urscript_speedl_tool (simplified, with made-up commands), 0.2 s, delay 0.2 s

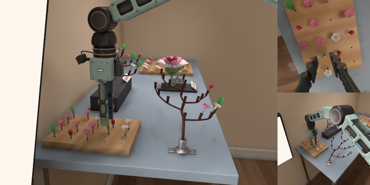R -94 314 725, 0 100 1, 17 -1 99, 35. Base. Camera 401, 0 31 95, 100 -1 0

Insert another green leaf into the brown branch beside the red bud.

speedl(in_tool([0.008, 0.005, 0.046, 0.00, 0.00, 0.00]), a=5)
rq_move(190)
set_base([0.000, 0.000, 0.00])
